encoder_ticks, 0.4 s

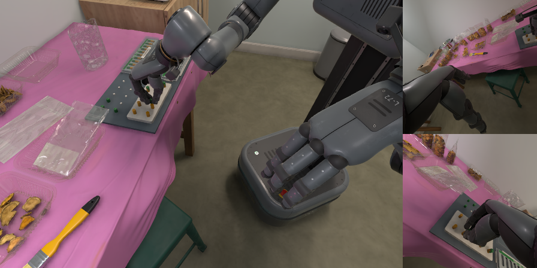R joints 33 14 -38 93 -6 -101 76, 609 -102 794, 1 -1 -100, 81 -59 1, 3, tips 17 37 123, 24 55 124, 6 56 125, -13 41 63. L joints 10 19 3 144 19 -115 17, 449 274 935, 0 0 -100, -100 0 0, 96, tips 17 13 122, 29 -106 123, 6 -107 125, -18 -107 121. Torso joints 557. Camera 652 367 1206, -24 -58 -78, -93 37 1
2422,2207,1615,3105,1983,895,2917,3,17,37,123,24,55,124,6,56,125,-13,41,63,2166,2268,2081,3684,2262,737,2243,96,17,13,122,29,-106,123,6,-107,125,-18,-107,121,557

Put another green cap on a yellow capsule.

2417,2207,1617,3102,1986,900,2917,0,17,39,123,24,54,124,6,56,125,-13,41,63,2166,2268,2080,3684,2261,737,2244,96,17,13,122,29,-106,123,6,-107,125,-18,-107,121,557
